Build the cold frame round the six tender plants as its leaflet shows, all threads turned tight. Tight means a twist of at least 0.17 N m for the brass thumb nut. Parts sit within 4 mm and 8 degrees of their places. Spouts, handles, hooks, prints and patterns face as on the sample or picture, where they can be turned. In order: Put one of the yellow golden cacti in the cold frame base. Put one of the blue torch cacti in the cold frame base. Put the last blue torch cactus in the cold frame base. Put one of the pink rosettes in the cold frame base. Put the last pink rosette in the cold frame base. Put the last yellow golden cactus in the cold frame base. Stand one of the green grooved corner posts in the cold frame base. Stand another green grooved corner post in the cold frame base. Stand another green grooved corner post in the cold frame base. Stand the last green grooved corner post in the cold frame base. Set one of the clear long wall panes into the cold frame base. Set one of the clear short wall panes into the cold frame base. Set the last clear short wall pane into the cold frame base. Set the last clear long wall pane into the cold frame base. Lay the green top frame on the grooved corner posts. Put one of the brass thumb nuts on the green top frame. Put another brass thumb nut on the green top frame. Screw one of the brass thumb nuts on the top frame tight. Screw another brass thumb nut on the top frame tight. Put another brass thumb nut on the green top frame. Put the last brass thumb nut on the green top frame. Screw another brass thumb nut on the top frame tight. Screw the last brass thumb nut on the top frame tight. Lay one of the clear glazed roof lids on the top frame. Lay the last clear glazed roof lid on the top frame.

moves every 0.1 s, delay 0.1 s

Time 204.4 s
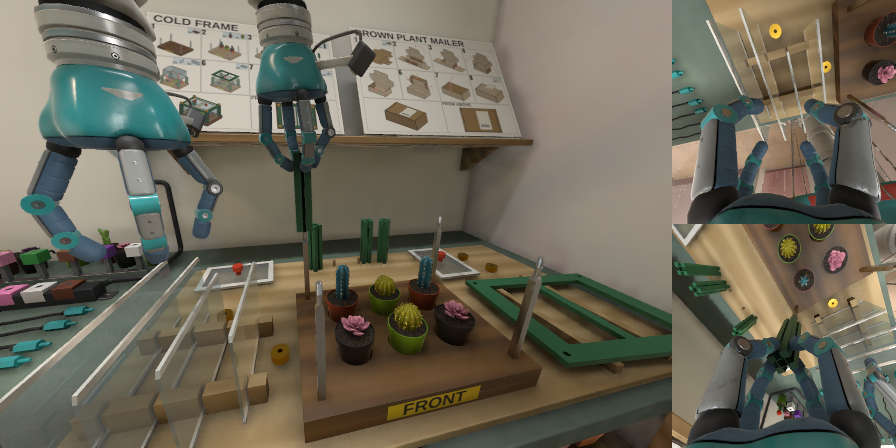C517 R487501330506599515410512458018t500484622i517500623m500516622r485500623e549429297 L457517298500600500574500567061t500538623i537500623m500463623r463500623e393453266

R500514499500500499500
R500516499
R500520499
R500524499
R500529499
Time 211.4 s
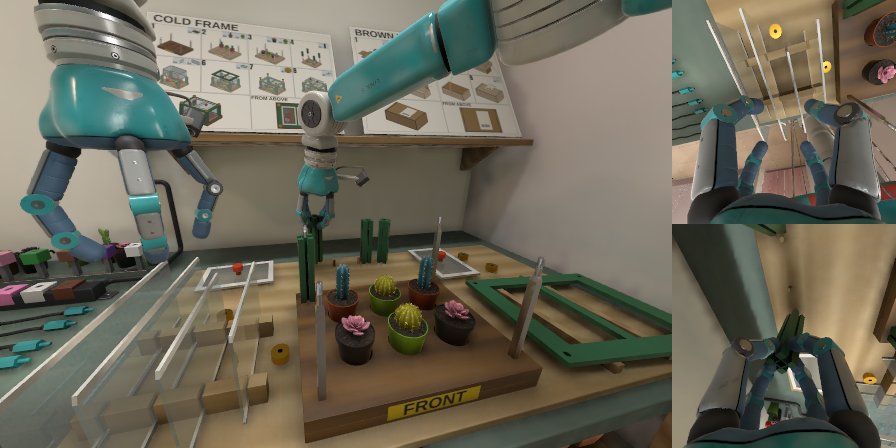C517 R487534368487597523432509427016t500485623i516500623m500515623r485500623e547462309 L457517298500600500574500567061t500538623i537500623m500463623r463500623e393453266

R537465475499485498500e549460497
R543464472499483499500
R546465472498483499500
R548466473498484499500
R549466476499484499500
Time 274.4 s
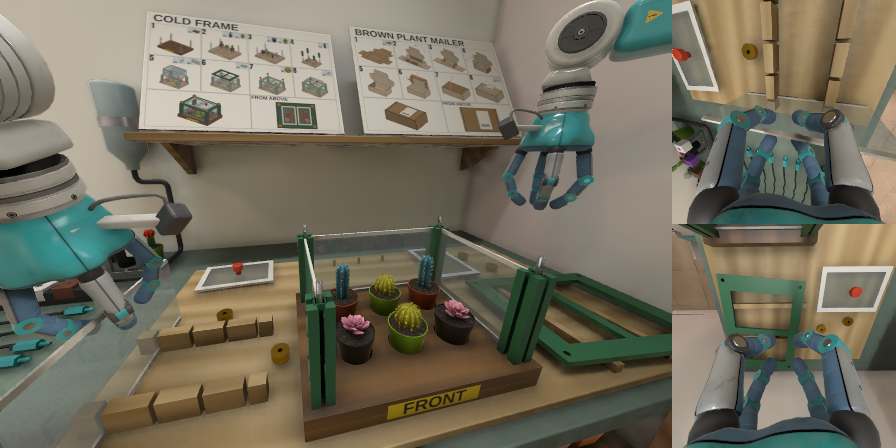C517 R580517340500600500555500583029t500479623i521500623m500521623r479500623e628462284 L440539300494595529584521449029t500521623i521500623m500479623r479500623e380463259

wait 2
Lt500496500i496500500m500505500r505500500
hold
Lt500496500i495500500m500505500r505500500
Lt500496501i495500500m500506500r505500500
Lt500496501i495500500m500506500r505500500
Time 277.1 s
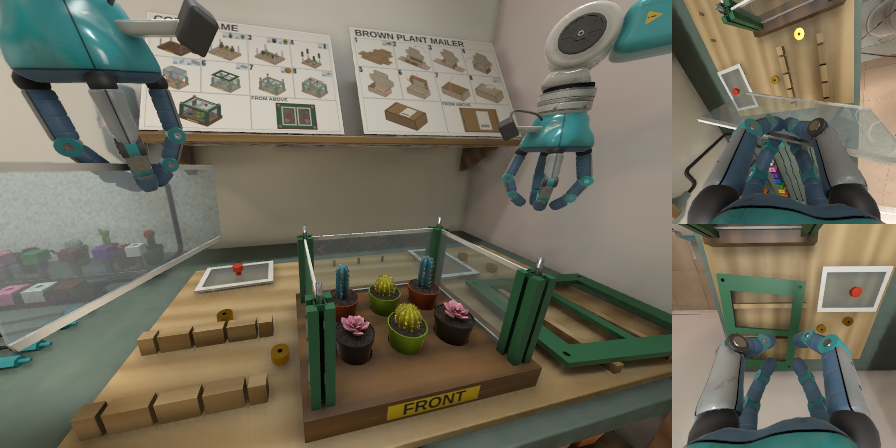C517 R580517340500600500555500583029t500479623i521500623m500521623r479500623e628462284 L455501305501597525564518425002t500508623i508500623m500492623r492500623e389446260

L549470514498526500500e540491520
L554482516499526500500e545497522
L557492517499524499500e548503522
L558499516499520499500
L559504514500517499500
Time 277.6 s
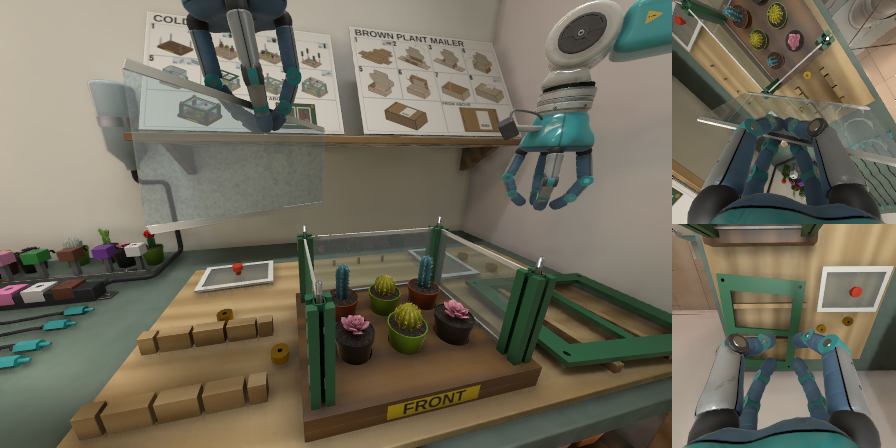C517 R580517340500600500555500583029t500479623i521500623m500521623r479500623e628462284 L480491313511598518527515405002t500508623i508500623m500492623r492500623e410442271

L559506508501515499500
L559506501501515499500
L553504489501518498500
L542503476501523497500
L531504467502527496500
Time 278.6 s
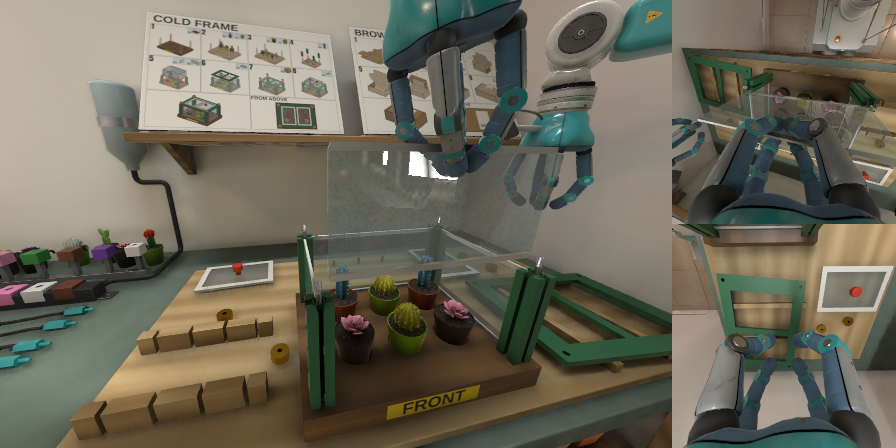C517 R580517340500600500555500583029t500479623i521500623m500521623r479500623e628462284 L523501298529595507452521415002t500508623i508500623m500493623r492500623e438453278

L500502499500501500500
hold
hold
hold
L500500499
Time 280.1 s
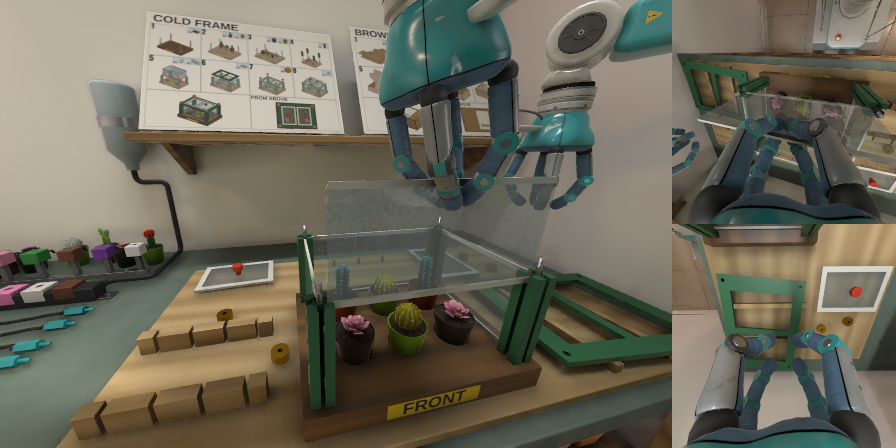C517 R580517340500600500555500583029t500479623i521500623m500521623r479500623e628462284 L523507298529595507451521416002t500508623i508500623m500493623r492500623e437457279

hold
L501506499
L501515500
L501526500
L500533499
L500537499
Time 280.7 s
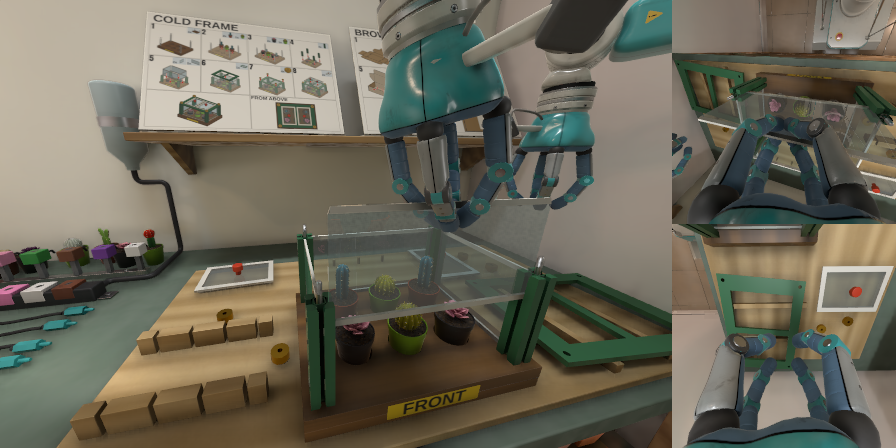C517 R580517340500600500555500583029t500479623i521500623m500521623r479500623e628462284 L523511298529595507451522416002t500508623i508500623m500492623r492500623e438460280

L500536499
L500529499
L500520499
L500510500
L500503500
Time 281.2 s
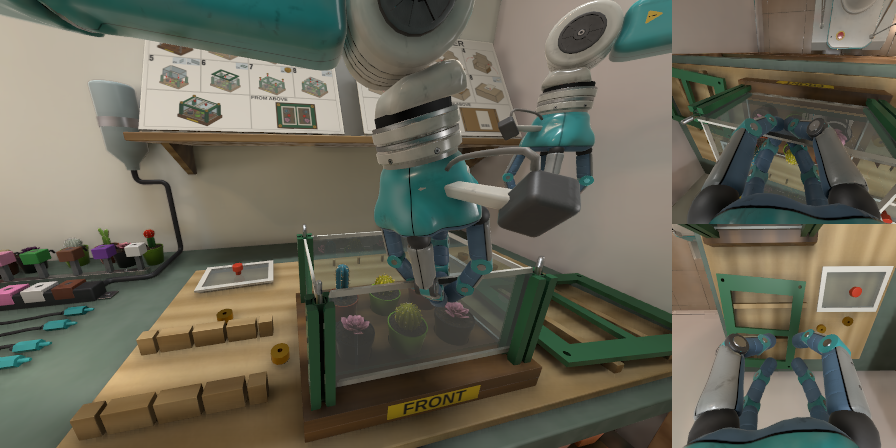C517 R580517340500600500555500583029t500479623i521500623m500521623r479500623e628462284 L524530298529595507451521416002t500508623i508500623m500493623r492500623e438470281

L500500499
hold
hold
hold
Re500496499
Re499489498
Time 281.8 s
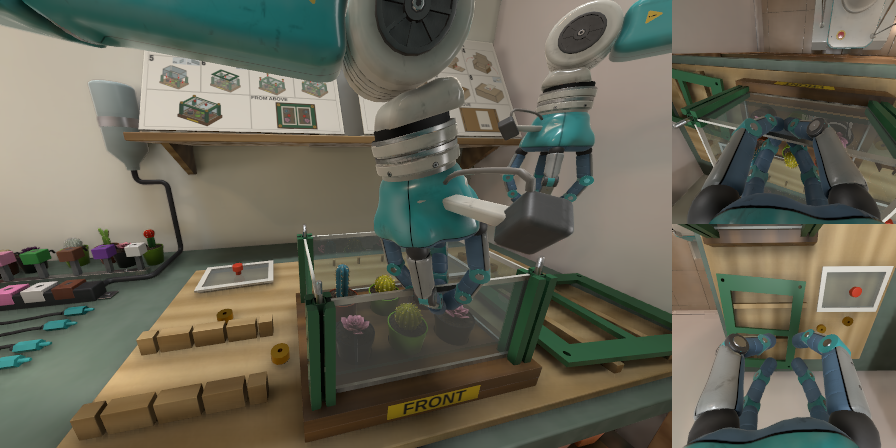C517 R580517340500600500555500583029t500479623i521500623m500521623r479500623e628462284 L524532298529595507451522416002t500508623i508500623m500493623r492500623e438470281

Re498485498
Re497484498
Re496485499
R500499499e496484498
Re496484498
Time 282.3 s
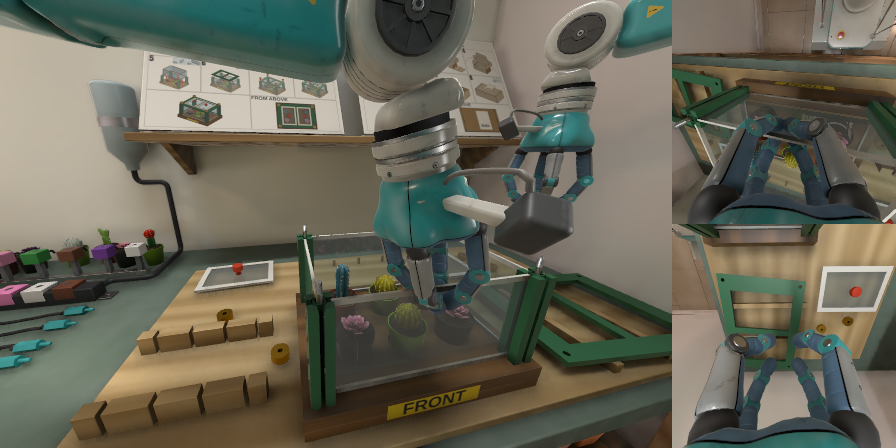C517 R580517340500600500555500583029t500479623i521500623m500521623r479500623e626455284 L524532298529595507451522416002t500508623i508500623m500493623r492500623e438470281

Re495485499 Lt500490494i485501490r516501490
Re494485499
R499499499500500501500e494485499
Re493484499
Re492484499
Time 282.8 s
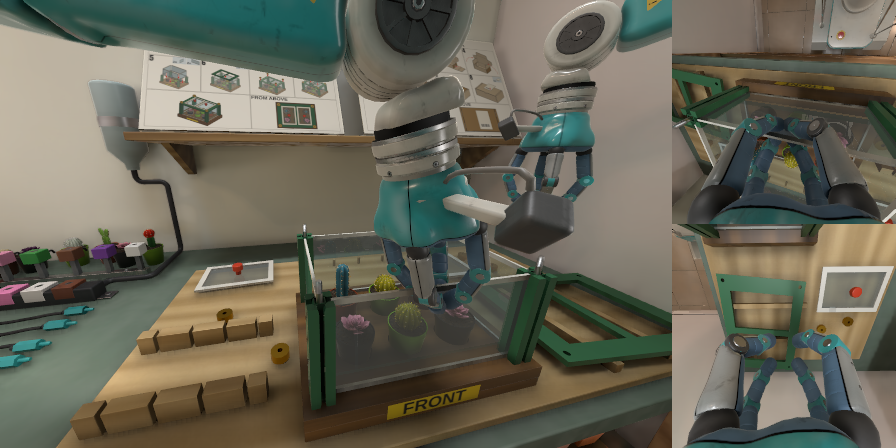C517 R581517340500600500555500583029t500479623i521500623m500521623r479500623e623447283 L524532298529595507451521416002t500508623i508500622m500493623r492500623e438470281

Re491484500
Re490483500 L500499500
Re489482500
Re487482500
Re486482500
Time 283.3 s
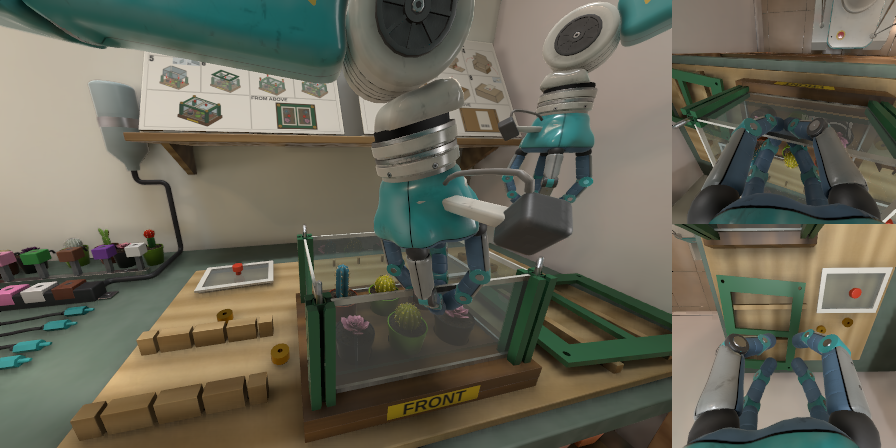C517 R580517340500600500555500583029t500479623i521500623m500521623r479500623e618438283 L524532298529595507451521416002t500508623i508500622m500493623r492500623e438471281

Re488487501
hold
hold
R501500499t500499500r499500500 Lt500491495i485501491m500516490r515501491
R505508496t500492500i508500500m500508500r492500500 Lt500495498i493500496m500508496r507500496
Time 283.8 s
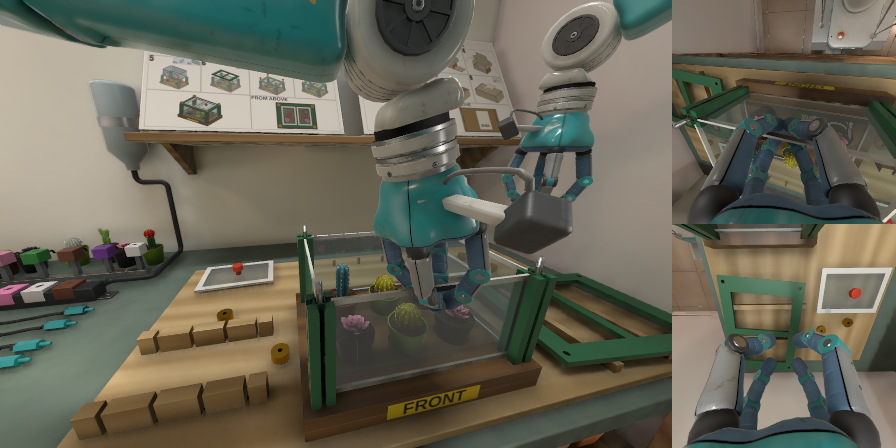C517 R580517340500600500555500583029t500479623i521500623m500521623r479500623e614432283 L524532298529595507451521416002t500508623i508500622m500493623r492500623e438470281

R510518493500500499500e512514499 L500498499t500501500i501500500m500499500r499500500
R518532488500501499500i506500500m500506500e523527497 Lt500502500i501500500m500498500r498500500
R524544484500502500500e528535494 L501496499t500503500i502500500m500498500r498500500
R527550481500504500500e528537492 L501489499t500503500i503500500m500497500r497500500
R527549481500505500500e524535491 L499481499500500501500t500509500i509500500m500490500r491500500
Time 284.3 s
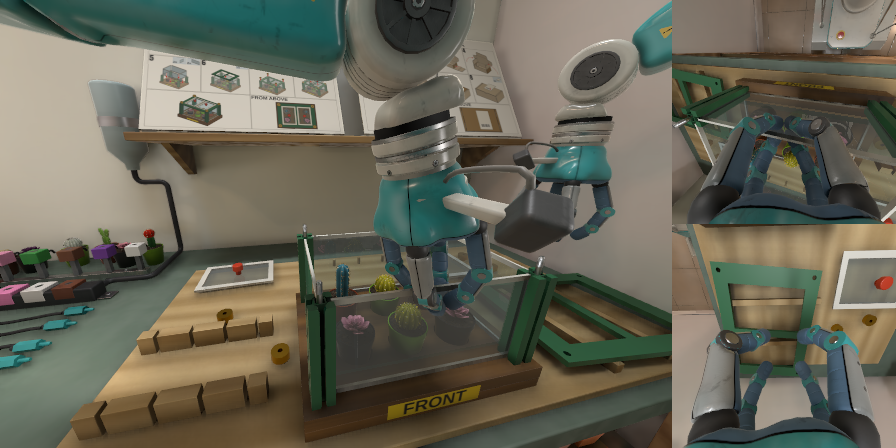C517 R587530335500600500556500583044t500471623i528500623m500528623r472500623e622442282 L524532298529595507451521416007t500510623i510500623m500490624r490500623e438470281

R521541486501504500500e516527494 L494476498499499503500t500510500i512500500m500487499r489500500
R512532490501503500500e507518499 L487475496498499505500i508500500m500491499r492500500
R505518495 L472476496498499507500m500495500e486479498
R501506498 L458480495498498509500t500501500e475479497
R500500499 L448482494497498509500e466481495
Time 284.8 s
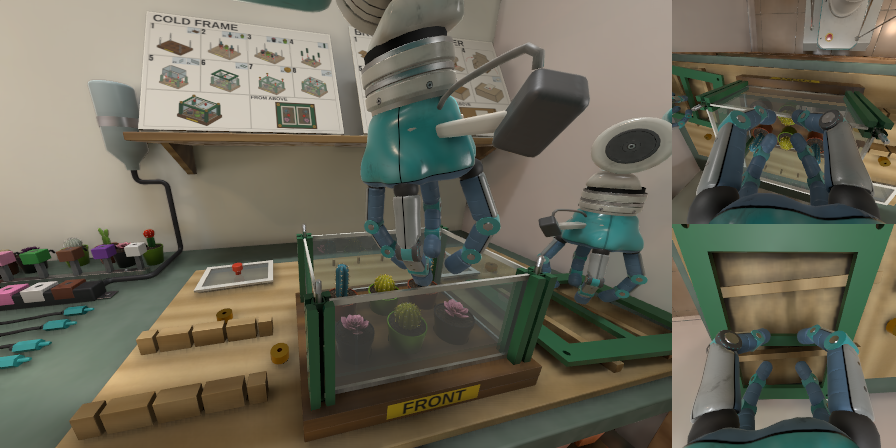C517 R596551329500600500562500579044t500471623i528500623m500528623r471500623e629454280 L517520297522597506451516415028t500521623i521500623m500479623r480500623e435462280

L444484493497498509500
R500499499 L442486492497498509500
L442488491497498510500
L444495488498498508500
L448502484499499506500
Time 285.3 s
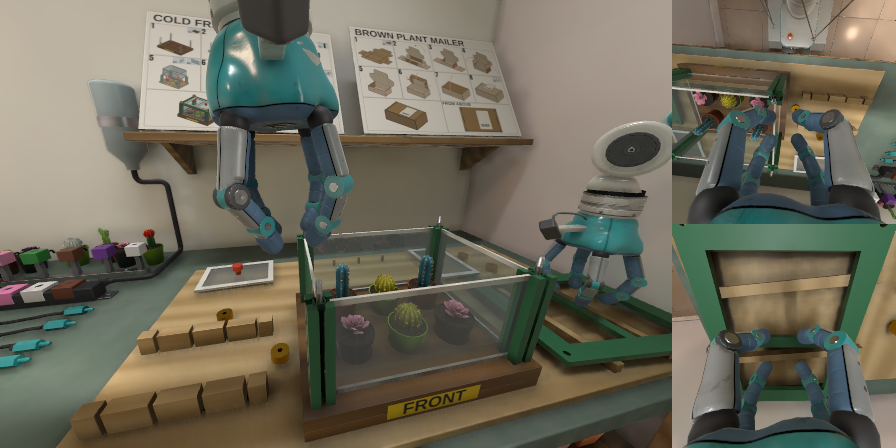C517 R597551329500600500562500579044t500471623i528500623m500528623r471500623e629454280 L487513293505600501452504412029t500521623i521500623m500479623r479500623e414453276

L452507482
L458509483e463503482
L469507487e471501484
L479502492
L490500496
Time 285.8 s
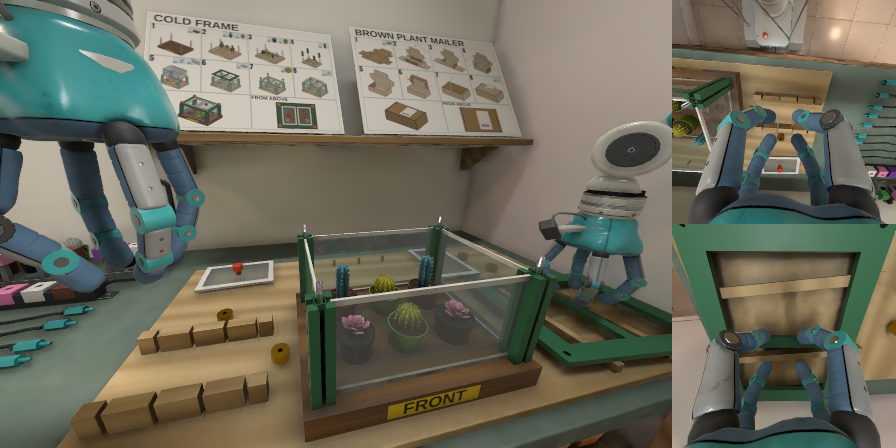C517 R597551329500600500562500579044t500471623i528500623m500528623r471500623e629454280 L463516285500600501453501412029t500521623i521500623m500479623r479500623e394454267

hold
hold
hold
hold
R500506499t500503500i497500500m500497500r503500500
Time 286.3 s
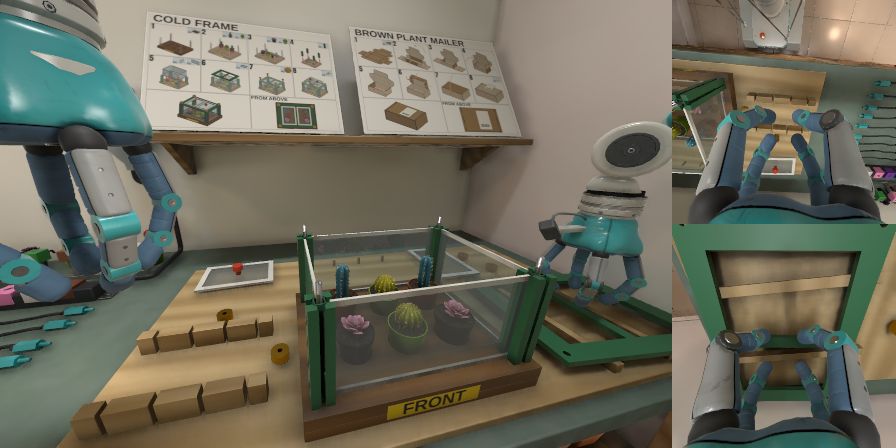C517 R597551329500600500562500579044t500471623i528500623m500528623r471500623e629454280 L460517284500600500453500412029t500521623i521500623m500479623r479500623e391454265

R501513499t500504499i495500499m500494499r506500499
R502516499499501500500t500503500i497500500m500497500r503500500
R501514500t500504499i495500499m500494498r506500498
R500508500t500500501i500500501m500501500r499500500
Rt500499500
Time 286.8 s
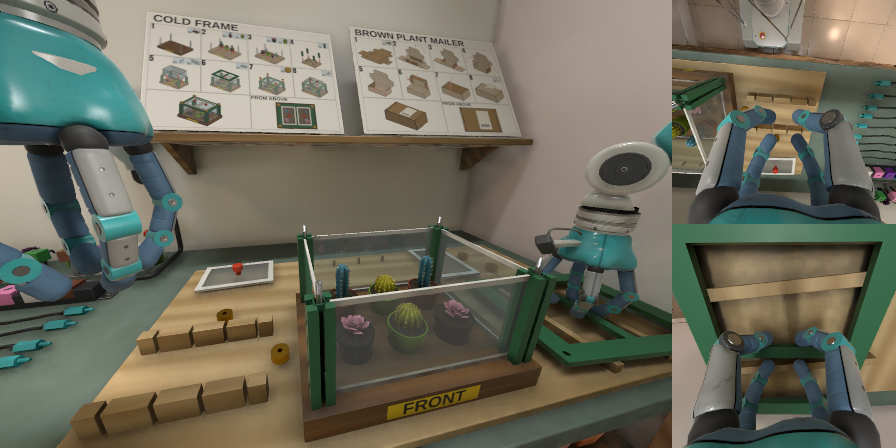C517 R597558329500600499562500578035t500475623i524500623m500524623r476500623e628457283 L460517284500600500453500412029t500521623i521500623m500479623r479500623e391454265

R500499499r498500501
Ri501500500
Rt500504500i495500500m500497501r503500501
Rm500496500r505500500
Rt500505500i494500500m500495500r505500500
Rt500505500i494500500m500495500r506500500
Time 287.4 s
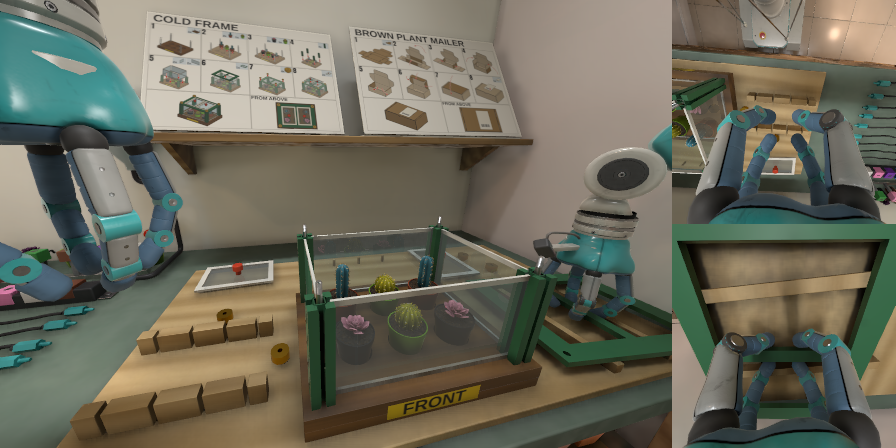C517 R597559329500600499562500578032t500477623i522500623m500523623r477500623e628457283 L460517284500600500453500412029t500521623i521500623m500479623r479500623e391454265

Rt500505500i494500500m500495500r505500500
Rt500505500i494500500m500495500r506500500
Rt500501500i497500499m500498499r502500499
Rt500506497i489500494m500489495r511500495
Rt500512493i480500488m500481489r520500489
Rt500517490i474500484m500475485r525500485
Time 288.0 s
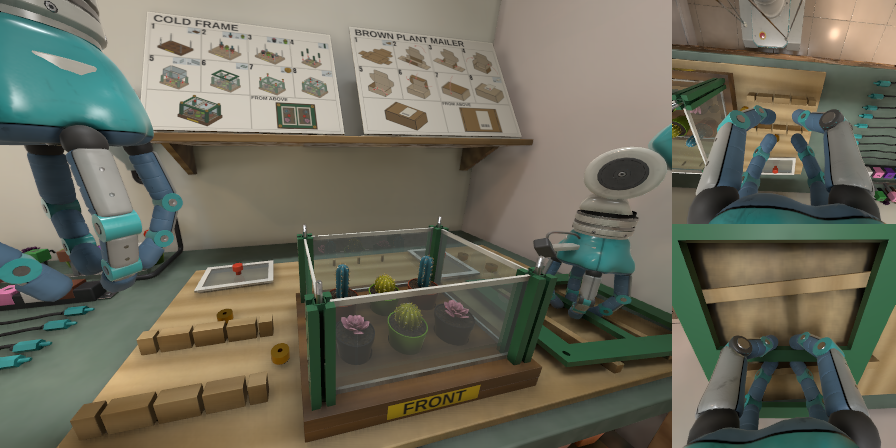C517 R597558329500600499562500578023t500482623i517500624m500518623r481500624e628457283 L460517284500600500453500412029t500521623i521500623m500479623r479500623e391454265

R500497499t500515491i476500485
R500489500t500514492m500477487
R498478502r523500487
R495463506500499501500i477500486
R493451510
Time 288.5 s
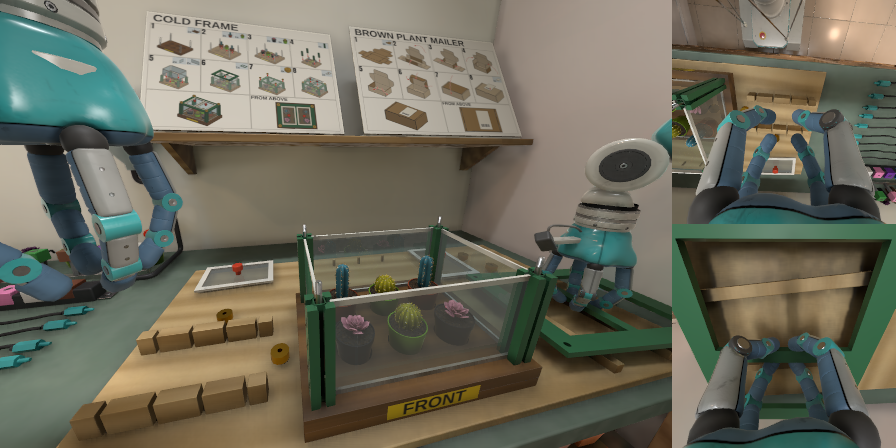C517 R597554329500600500562500578019t500484622i515500623m500517622r483500622e628456282 L460517284500600500453500412029t500521623i521500623m500479623r479500623e391454265

R490443513500499500500
R486440514
R478442514500498500500e490482504
R469447513e484481510
R458458508500498500500
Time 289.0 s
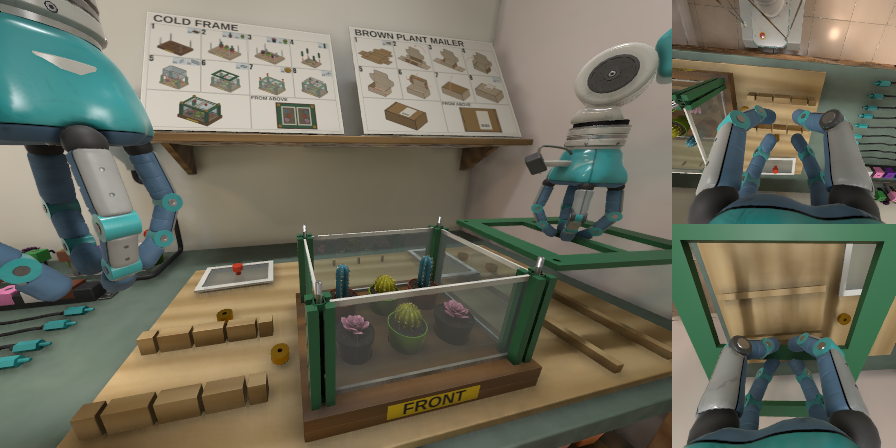C517 R591529336500600500561501579019t500484622i515500623m500516622r484500622e627448279 L460517284500600500453500412029t500521623i521500623m500479623r479500623e391454265

R448471501
R442482491500499500500
R440489483500499500500e472487518
R440494477500498500500e470486517
R440497474
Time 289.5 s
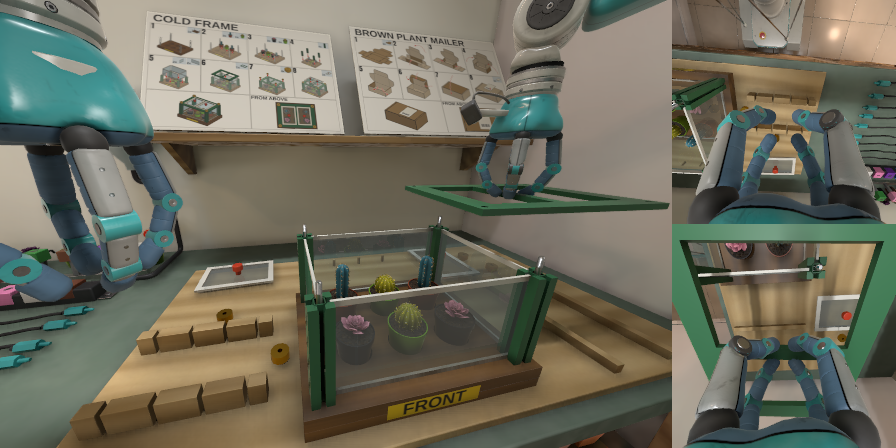C517 R562512335500600499558501581019t500484622i515500623m500516622r484500622e615440288 L460517284500600500453500412029t500521623i521500623m500479623r479500623e391454265

R441500472500499500500
R442502472
R445506473500498501500e458494517
R449511476e458495515
R463516484
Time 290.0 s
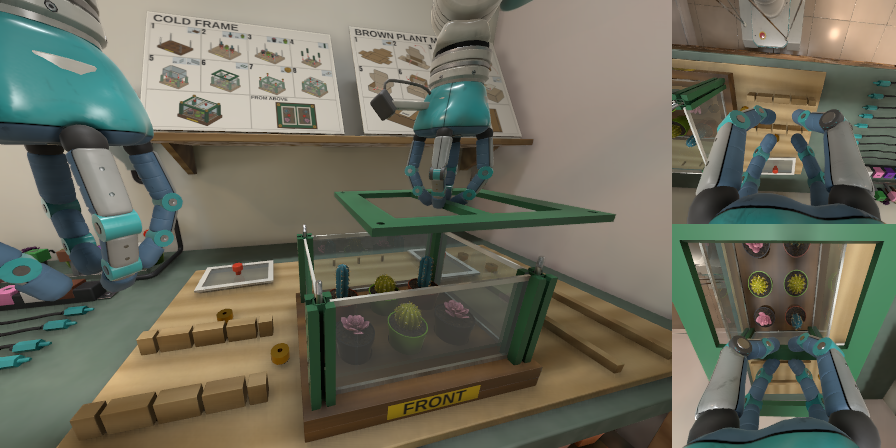C517 R530513320500600499556500583019t500484622i515500623m500516622r484500622e595435298 L460517284500600500453500412029t500521623i521500623m500479623r479500623e391454265

R478517492500499500500
R491512497
R498505499
L500498499
hold
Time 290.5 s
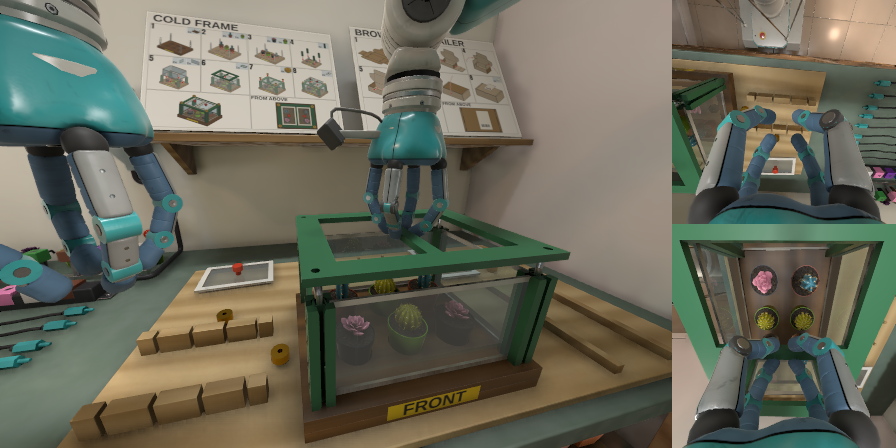C517 R519521316500600499555501584019t500484622i515500623m500516622r484500622e584437302 L460517284500600500453500412029t500521623i521500623m500479623r479500623e391454265

hold
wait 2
R501499501500499500500
R501500502
R501502501500499500500
R501503499
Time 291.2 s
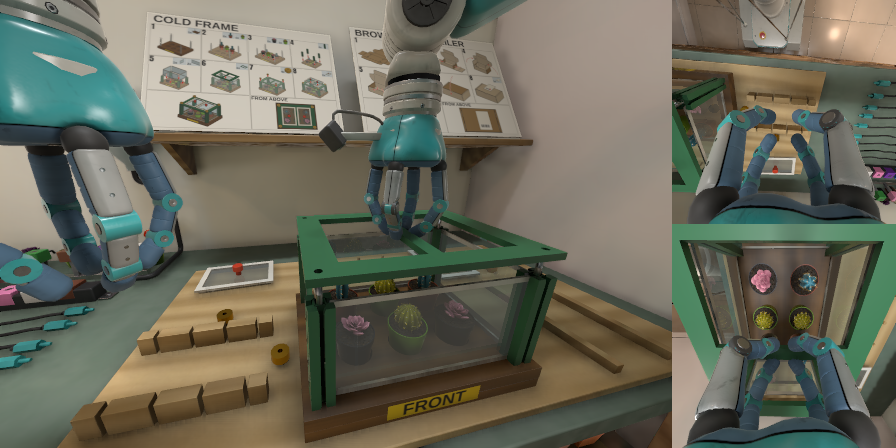C517 R519521317500600499554501584019t500484622i515500623m500516622r484500622e584438302 L460517284500600500453500412029t500521623i521500623m500479623r479500623e391454265

R500503499
R500503499
R500504499
R500504499
R501503499
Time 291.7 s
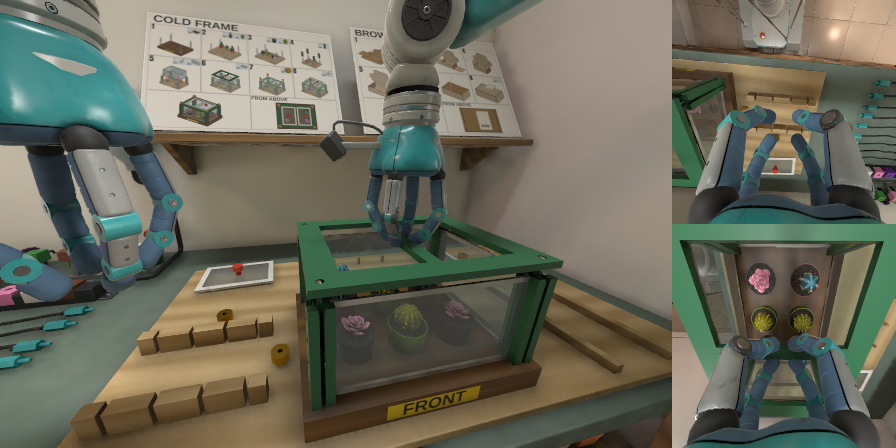C517 R519524317500600499553501585019t500484622i515500623m500516622r484500622e583439303 L460517284500600500453500412029t500521623i521500623m500479623r479500623e391454265

R501503499
R500503499
R500503499
hold
hold
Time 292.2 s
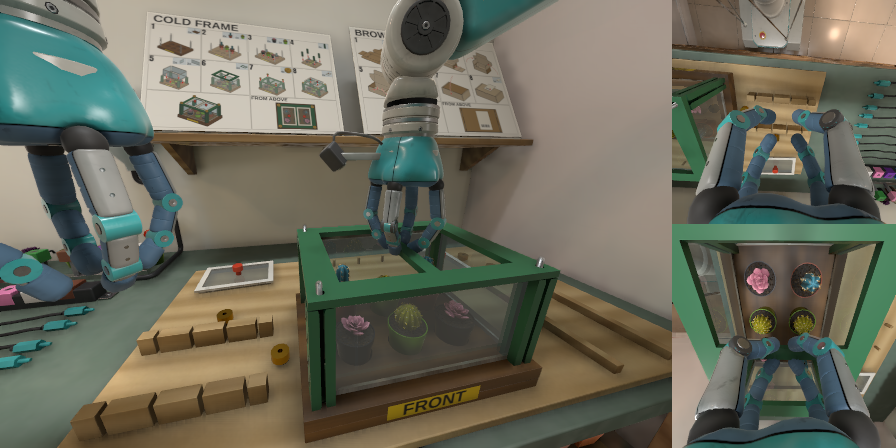C517 R519526317500600499553501585019t500484622i515500623m500516622r484500622e583440304 L460517284500600500453500412029t500521623i521500623m500479623r479500623e391454265

hold
Rt500507496i488500494m501488494r512500494
R500498499t500501500i499500500m500499500r501500500
R500497499t500499500i501500500m500501500r499500500
R500496499t500498500i502500500m500502500r498500500
R500489498t500497499i503500499m500503499r497500499
R501482498t500493500i509500500m500507500r493500500
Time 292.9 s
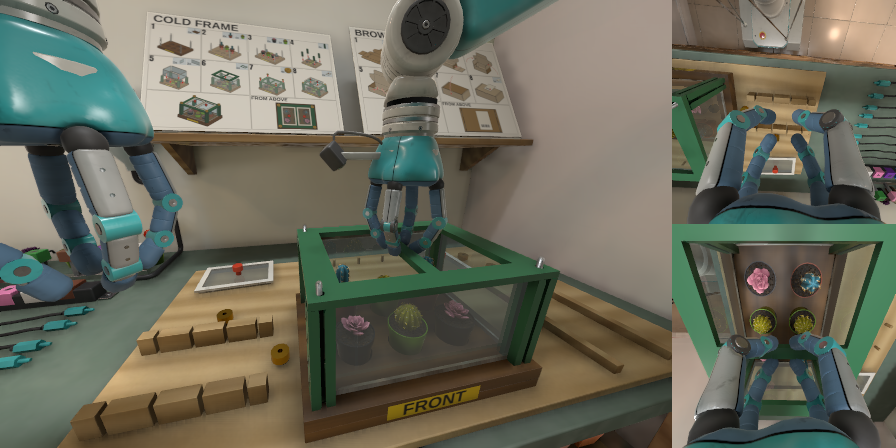C517 R519526317500600499553501585024t500482622i518500623m500519623r481500623e583440304 L460517284500600500453500412029t500521623i521500623m500479623r479500623e391454265

R507480499500502500500t500491501i509500500m500508500r492500500
R516483501500504500500t500495501i507500500r494500500
R531487507500505500500i503500500m500503500r497500500e528494488
R544490513500505500500e537497484
R551494519500506500500e539503484
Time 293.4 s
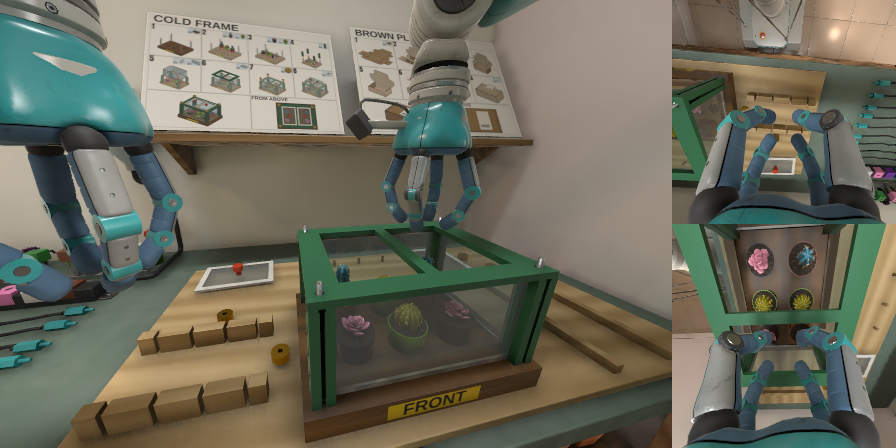C517 R526518318500600499557501582039t500474623i527500623m500527623r474500623e591437300 L460517284500600500453500412029t500521623i521500623m500479623r479500623e391454265

R553499524500507500500e538508485
R552506530500507500500e531511488
R548511535501507500500
R544516538501507499500
R541520539500507499500
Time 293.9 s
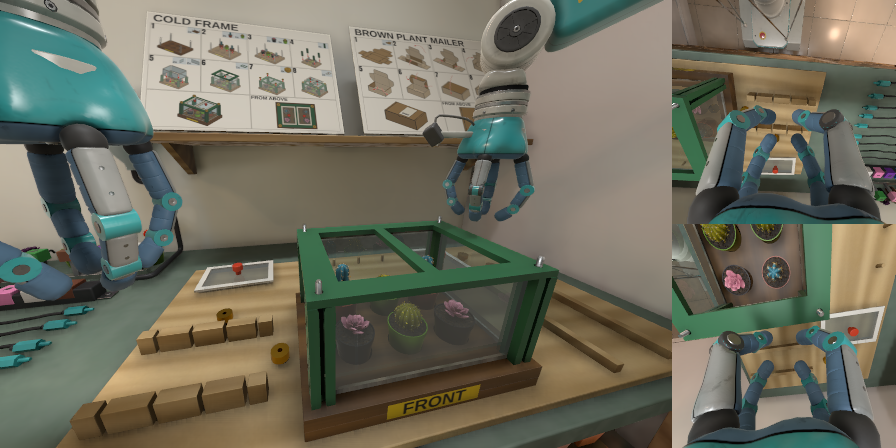C517 R553519333499600499567501574039t500474623i527500623m500527623r474500623e609441293 L460517284500600500453500412029t500521623i521500623m500479623r479500623e391454265

R539523540500507500500
R537525541501507500500
R536527539501508500500
R534530537501509500500e490524515
R531534531501509500500e488526516
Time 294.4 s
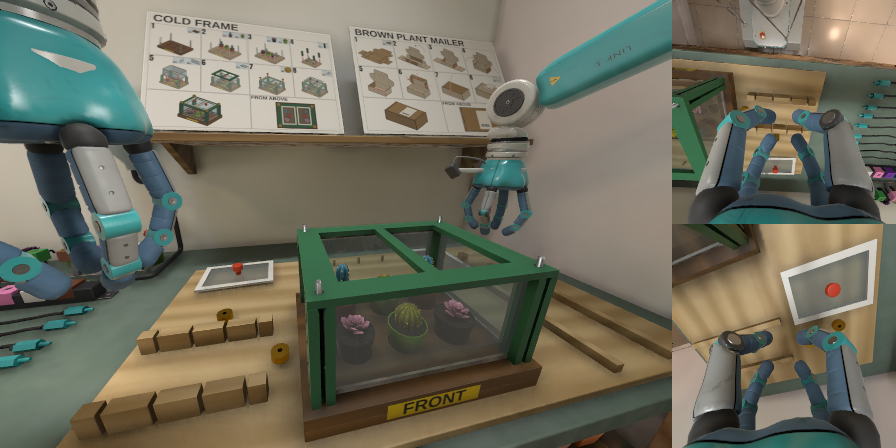C517 R576534357499600499578501563039t500474623i527500623m500527623r474500623e610452297 L460516284500600500453500412029t500521623i521500623m500479623r479500623e391454265

R528536525501508499500
R521532515501507499500
R513525506501505500500
R506514501
R502504499
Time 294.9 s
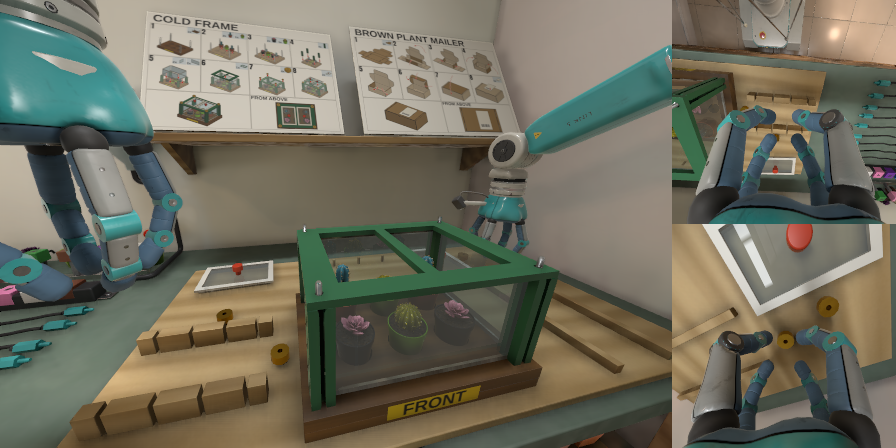C517 R587552366500600500585501553039t500474623i527500623m500527623r474500623e605466303 L460517284500600500453500412029t500521623i521500623m500479623r479500623e391454265

R500500499
hold
hold
hold
R500506499
R501513500
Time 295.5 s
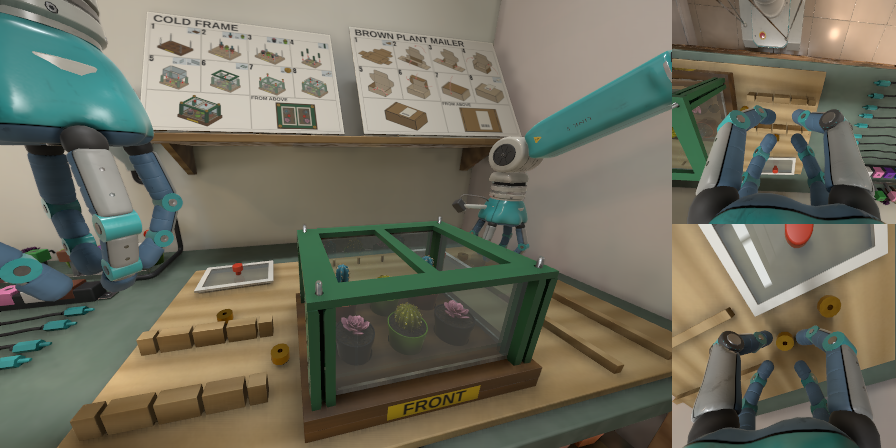C517 R587553367500600500585500553039t500474623i527500623m500527623r474500623e605467303 L460517284500600500453500412029t500521623i521500623m500479623r479500623e391454265

R502516500
R501514500
R501507499500500499500
R501501499
R500499499500500500500
